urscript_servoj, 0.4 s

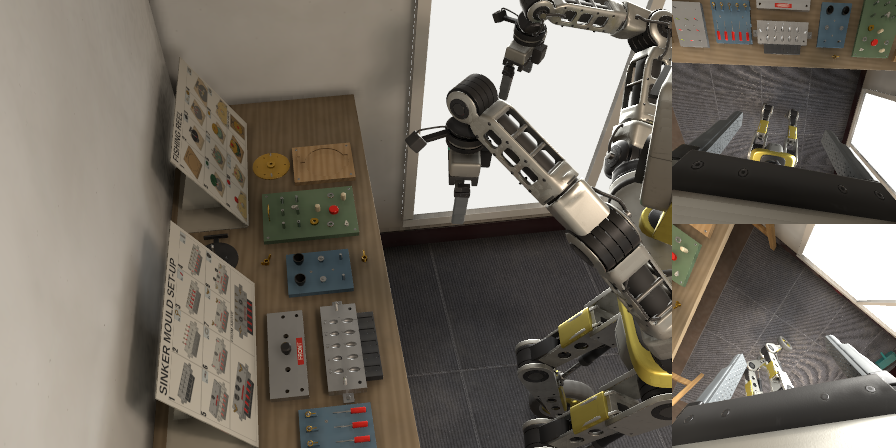R joints 22 124 1 103 -56 104 -138, 286 -441 1188, 4 -7 -100, -52 -85 4, 110. L joints 143 -4 -122 36 -32 115 -143, 446 40 1303, 0 0 -100, 0 -100 0, 110. Torso joints 391. Base. Camera 556 868 2166, 9 -65 -76, -100 -9 -3
servoj([0.3789, 2.1700, 0.0256, 1.7917, -0.9781, 1.8157, -2.4113]) # right
rq_move(0) # right
servoj([2.4909, -0.0652, -2.1322, 0.6285, -0.5657, 2.0097, -2.4880]) # left
rq_move(0) # left
set_torso([0.391])
set_base([0.000, 0.000, 0.0000])

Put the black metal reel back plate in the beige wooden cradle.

servoj([0.6874, 2.0783, -0.3577, 1.8971, -1.1084, 1.7796, -2.2638]) # right
servoj([2.4915, -0.0642, -2.1322, 0.6316, -0.5659, 2.0078, -2.4871]) # left
